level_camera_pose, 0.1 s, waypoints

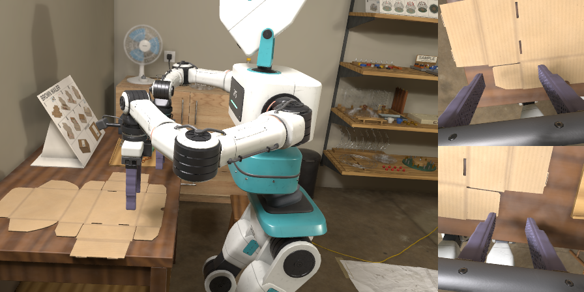R -161 527 1269, 0 100 0, -4 0 100, 49. L -188 496 943, -1 100 0, -7 0 100, 88. Base. Camera 604, 3 33 94, 100 -9 0
R460632567500600500496500600049 L453624486499600500493500600088 B500500500

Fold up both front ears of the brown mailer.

R460632567500600500495500600009 L460629477500600500495500600048
